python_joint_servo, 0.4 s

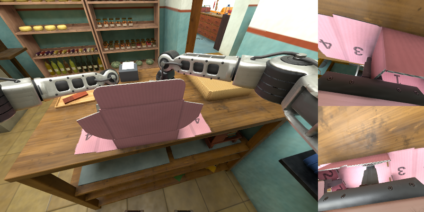R joints 89 12 -96 70 -82 77 47, 506 1 60, -4 17 -98, 16 -97 -18, 0. L joints 81 34 -96 79 -68 97 54, 406 167 24, -53 -9 -84, 17 -99 0, 3. Torso joints 328. Base. Head 0 43. Camera 123 0 426, 73 0 -68, 0 -100 0
right.servo_j([1.556, 0.215, -1.674, 1.226, -1.423, 1.340, 0.824])
right.gripper.move(0.000)
left.servo_j([1.422, 0.596, -1.674, 1.373, -1.194, 1.697, 0.943])
left.gripper.move(0.003)
torso.move(0.328)
base.move(0.000, 0.000, 0.000)
head.move(-0.001, 0.752)

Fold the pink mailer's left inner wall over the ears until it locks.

right.servo_j([1.645, 0.414, -1.623, 1.468, -1.376, 1.409, 0.864])
left.servo_j([1.418, 0.590, -1.678, 1.364, -1.193, 1.702, 0.935])
left.gripper.move(0.000)
head.move(-0.003, 0.750)
